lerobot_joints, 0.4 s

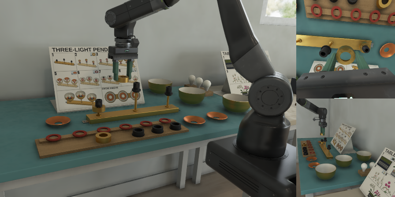R joints -37 38 74 0 68 27, 533 274 181, 0 0 -100, -17 99 0, 51. Torso joints 379. Base. Camera -441 705 416, 83 -47 -29, -48 -88 6
{"j1.pos": -36.9, "j2.pos": 38.2, "j3.pos": 74.0, "j4.pos": 0.2, "j5.pos": 67.6, "j6.pos": 27.2, "grip.pos": 46, "t1.pos": 378.7, "forward.pos": 0.0, "left.pos": 0.0, "turn_left.pos": 0.0}

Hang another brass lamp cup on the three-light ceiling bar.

{"j1.pos": -29.6, "j2.pos": 38.1, "j3.pos": 72.4, "j4.pos": -0.1, "j5.pos": 69.3, "j6.pos": 20.1, "grip.pos": 42, "t1.pos": 378.7, "forward.pos": -0.1, "left.pos": 0.0, "turn_left.pos": 0.0}
